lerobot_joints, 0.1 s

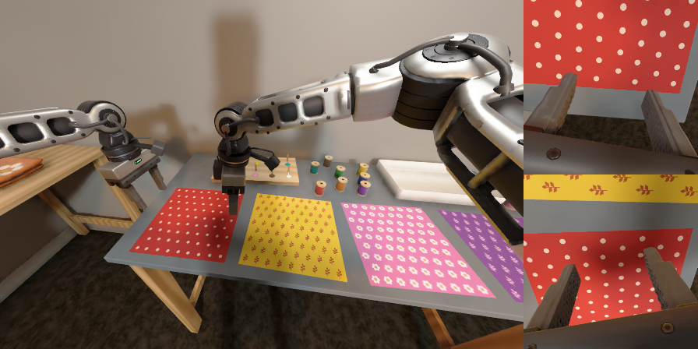R joints 110 10 -114 85 -65 67 -21, 456 16 99, 1 11 -99, -100 5 0, 62. L joints 101 44 -104 83 -75 83 -76, 506 234 99, -4 -11 -99, -92 38 -1, 63. Torso joints 335. Base. Camera 126 -12 423, 79 -11 -60, -14 -99 0
{"right_j1.pos": 110.1, "right_j2.pos": 9.9, "right_j3.pos": -113.8, "right_j4.pos": 84.9, "right_j5.pos": -65.4, "right_j6.pos": 67.1, "right_j7.pos": -20.7, "right_grip.pos": 56, "left_j1.pos": 101.1, "left_j2.pos": 44.1, "left_j3.pos": -103.7, "left_j4.pos": 83.1, "left_j5.pos": -75.2, "left_j6.pos": 83.1, "left_j7.pos": -75.6, "left_grip.pos": 57, "t1.pos": 335.4, "forward.pos": 0.0, "left.pos": 0.0, "turn_left.pos": 0.0}

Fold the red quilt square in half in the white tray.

{"right_j1.pos": 108.4, "right_j2.pos": 6.5, "right_j3.pos": -115.0, "right_j4.pos": 81.4, "right_j5.pos": -66.0, "right_j6.pos": 65.0, "right_j7.pos": -13.7, "right_grip.pos": 56, "left_j1.pos": 99.2, "left_j2.pos": 43.7, "left_j3.pos": -104.1, "left_j4.pos": 80.5, "left_j5.pos": -75.9, "left_j6.pos": 81.1, "left_j7.pos": -72.4, "left_grip.pos": 54, "t1.pos": 335.3, "forward.pos": -0.3, "left.pos": 0.0, "turn_left.pos": 0.0}
